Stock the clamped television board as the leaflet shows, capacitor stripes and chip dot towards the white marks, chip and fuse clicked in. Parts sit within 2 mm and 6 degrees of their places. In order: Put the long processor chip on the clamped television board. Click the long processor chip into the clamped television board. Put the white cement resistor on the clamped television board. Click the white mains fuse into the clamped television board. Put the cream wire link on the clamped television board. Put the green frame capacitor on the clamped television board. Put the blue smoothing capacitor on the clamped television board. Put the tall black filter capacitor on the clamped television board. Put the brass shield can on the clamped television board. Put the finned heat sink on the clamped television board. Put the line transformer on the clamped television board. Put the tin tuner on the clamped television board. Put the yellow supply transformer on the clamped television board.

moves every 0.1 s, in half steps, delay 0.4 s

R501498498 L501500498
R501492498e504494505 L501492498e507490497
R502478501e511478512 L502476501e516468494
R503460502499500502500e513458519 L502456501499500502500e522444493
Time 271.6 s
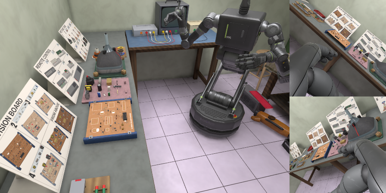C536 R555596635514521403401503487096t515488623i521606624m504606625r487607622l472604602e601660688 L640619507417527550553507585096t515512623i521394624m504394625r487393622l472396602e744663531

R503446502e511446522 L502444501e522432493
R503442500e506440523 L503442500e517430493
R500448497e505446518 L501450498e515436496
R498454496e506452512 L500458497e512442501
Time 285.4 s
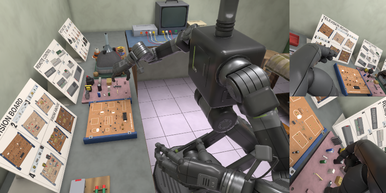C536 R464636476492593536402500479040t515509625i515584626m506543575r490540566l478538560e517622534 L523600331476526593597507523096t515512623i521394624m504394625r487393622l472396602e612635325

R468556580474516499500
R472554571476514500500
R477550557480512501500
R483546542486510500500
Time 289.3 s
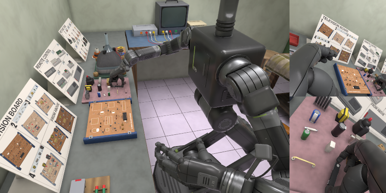C536 R452666507500600500400500502034t515513625i515581626m506543575r490540566l478538560e542618551 L523599332476527593597507523096t515512623i521394624m504394625r487393622l472396602e613635325

Rm500500497r500500497l501501498
Rt500506499i500496499l501500497
Ri500495499m500500497r500500497l500500497
Rm500500497r500501498
Rm500500497r500501498
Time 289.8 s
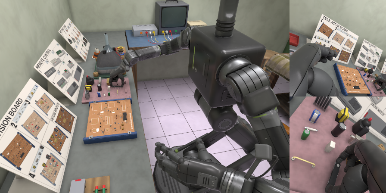C536 R452666507499600500400499502032t515514625i515579626m506543574r490540565l479539559e542618551 L523599332476527593597507523096t515512623i521394624m504394625r487393622l472396602e613635325

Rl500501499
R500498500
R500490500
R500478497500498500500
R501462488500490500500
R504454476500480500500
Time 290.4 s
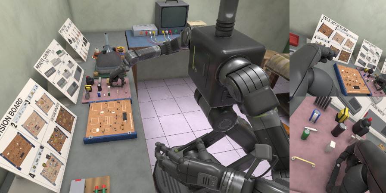C536 R452666507499600500400499502031t515515624i515578625m506543569r490541561l479540555e542618551 L523599332476527593597507523096t515512623i521394624m504394625r487393622l472396602e613635325

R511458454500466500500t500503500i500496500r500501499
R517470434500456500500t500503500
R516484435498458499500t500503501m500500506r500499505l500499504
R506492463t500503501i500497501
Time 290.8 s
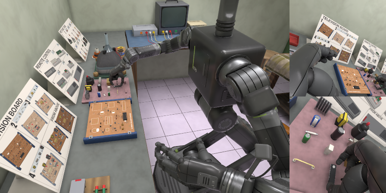C536 R453660505499600500400499496025t515519624i515574625m506543569r490541561l479540555e541615553 L523599332476527593597507523096t515512623i521394624m504394625r487393622l472396602e613635325

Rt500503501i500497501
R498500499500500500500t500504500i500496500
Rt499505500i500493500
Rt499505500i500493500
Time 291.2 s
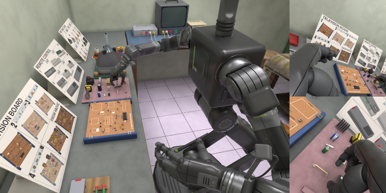C536 R456656494500600500404500471020t516522624i515571625m506543573r490540565l478539558e539614552 L523600331476527593597507523096t515512623i521394624m504394625r487393622l472396602e613635325

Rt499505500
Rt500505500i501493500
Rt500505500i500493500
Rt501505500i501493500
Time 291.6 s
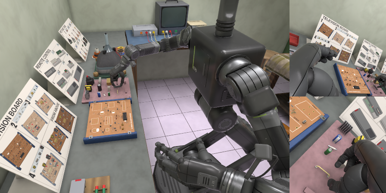C536 R456656494499600500404500471012t515527625i515565626m506543574r490540566l478539559e539614552 L523599332476527593597507523096t515512623i521394624m504394625r487393622l472396602e613635325

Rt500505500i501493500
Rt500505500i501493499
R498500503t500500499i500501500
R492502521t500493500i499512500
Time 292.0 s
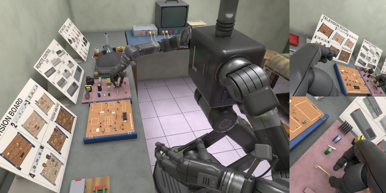C536 R456656494500600500404500471003t515533625i516557626m506543575r490540566l478539559e539614552 L523599332476527593597507523096t515512623i521394624m504394625r487393622l472396602e613635325

R488504541500498500500t500486500i498519500
R486510554t500483500i499521499
R485518556500498500500t500482500i499519500
R487528542500498500500t500484500i500516500
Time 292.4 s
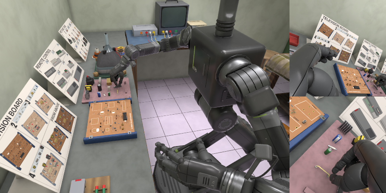C536 R456656495499600500404499471000t515535624i516556626m506543575r490540566l478539559e539613553 L523600332476527593597507523096t515512623i521394624m504394625r487393622l472396602e613635325

R493532524
R497522508
hold
hold
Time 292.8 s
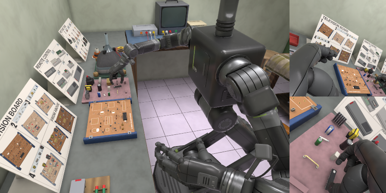C536 R453659505499600500405499469033t515514625i515580626m506543575r490540566l478539559e542609556 L523599332476527593597507523096t515512623i521394624m504394625r487393622l472396602e613635325

hold
R498506499
R498512499
R498516499
R498516499
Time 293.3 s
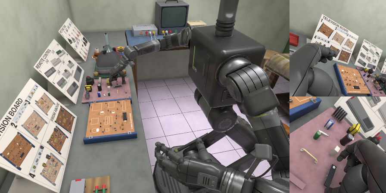C536 R453662507500600500405499469041t515509625i515585626m506543575r490540566l478539559e542609556 L523599332476527593597507523096t515512623i521394624m504394625r487393622l472396602e613635325

R500514500
R500510500
hold
hold
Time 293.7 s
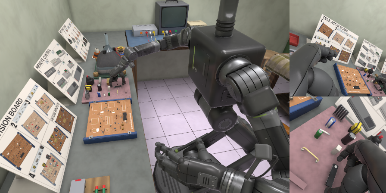C536 R453665506499600500405499469041t515509625i515585626m506543575r490540566l478539559e543611555 L523599332476527593597507523096t515512623i521394624m504394625r487393622l472396602e613635325

hold
hold
hold
hold
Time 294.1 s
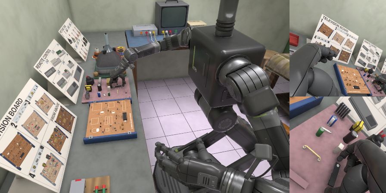C536 R453666506499600500405499469041t515509625i515585626m506543575r490540566l478539559e543611555 L523599332476527593597507523096t515512623i521394624m504394625r487393622l472396602e613635325

hold
Rt500505500i500496500
hold
Rt500505500i500496500
Rt500504500i500496500
Ri500495500
Rt500503500i500495500
Rt500501500i500498500m500500499
Rt500504499i500497499m500500497r500501498l501500499
Rt500505499i500495499r500500497l501500497
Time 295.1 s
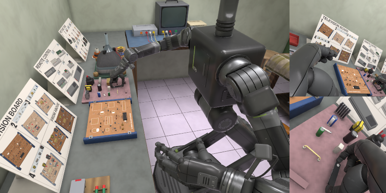C536 R453666506499600500405499469032t515514625i515579626m506543575r490540566l478539559e543611555 L523599332476527593597507523096t515512623i521394624m504394625r487393622l472396602e613635325

Rm500500497
Rm500500497r500500497
Rm500500497l500501498
hold
R498498499
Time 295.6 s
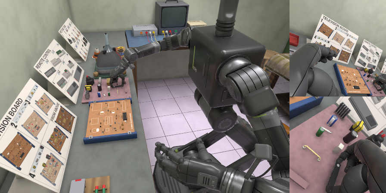C536 R453666506499600500405499469031t515515624i515578625m506544572r491540563l479539557e543611555 L523599332476527593597507523096t515512623i521394624m504394625r487393622l472396602e613635325

R498488499
R500474497500498500500
R502458487500490500500
R505452469500480500500
R513456440500466500500
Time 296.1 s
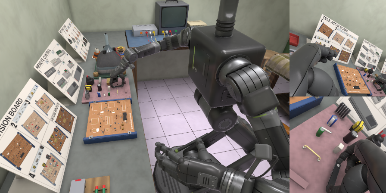C536 R453666506499600500405499469031t515515624i515578625m506544569r491540561l479540555e543611555 L523599332476527593597507523096t515512623i521394624m504394625r487393622l472396602e613635325

R520472416500456500500
R525486398500448500500
R526494394500444500500
R527498392498444499500
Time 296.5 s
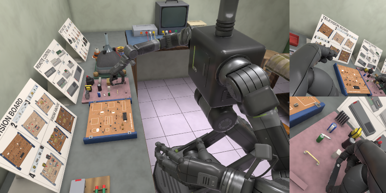C536 R454658502499600500408499460031t515515624i515578625m506544569r491540561l479540555e541608556 L523599332476527593597507523096t515512623i521394624m504394625r487393622l472396602e613635325

R525498391498444499500
R525498391500444500500
R527498389500442500500
R528500390500442500500
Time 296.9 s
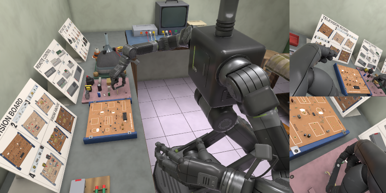C536 R459655485499600500425499433031t515515624i515578625m506544569r491540561l479540555e535613551 L523599332476527593597507523096t515512623i521394624m504394625r487393622l472396602e613635325

R528500390498444499500
R526500394498446499500
R524500400500448500500
R521504415500454500500
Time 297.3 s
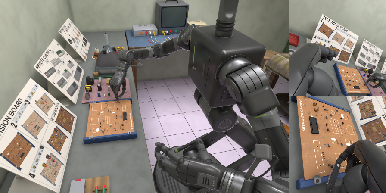C536 R465655460499600500462500408031t515515624i515578625m506544569r491540561l479540555e521623537 L523600332476527593597507523096t515512623i521394624m504394625r487393622l472396602e613635325

R518508429500462500500
R513516453498474499500
R507520473498486499500
R502514490500494500500
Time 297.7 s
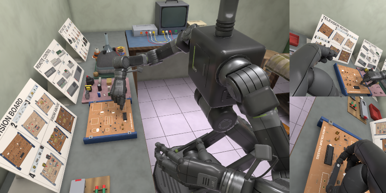C536 R470655441500600500494500400031t515515624i515578625m506544569r491540561l479540555e512626525 L523600331476527593597507523096t515512623i521394624m504394625r487393622l472396602e613635325

R501504498499498502500
hold
hold
hold
